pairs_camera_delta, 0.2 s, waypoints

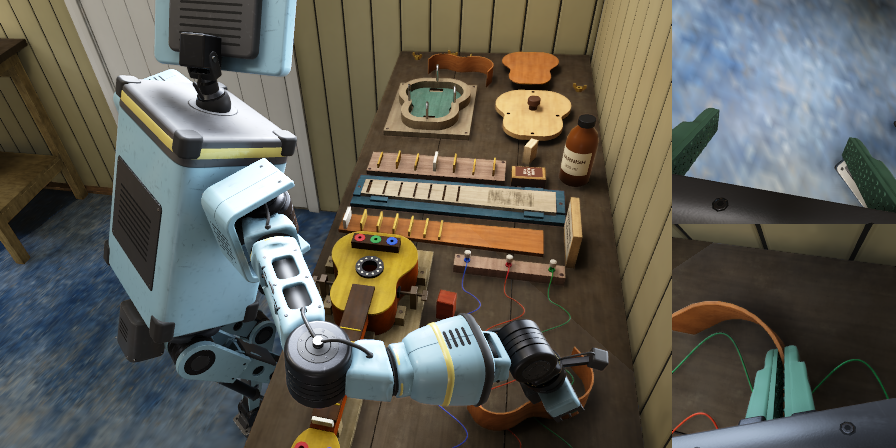R 401 307 948, 57 57 59, 14 65 -75, 4. L -195 229 1979, 61 63 48, -13 68 -72, 110. Base. Camera 1825, -10 -74 -66

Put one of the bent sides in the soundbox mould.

R: position x=+0 y=+0 z=+0 grip=-4 | L: position x=+0 y=+0 z=+0 | base forward=+0 left=+0 turn_left=+0.0
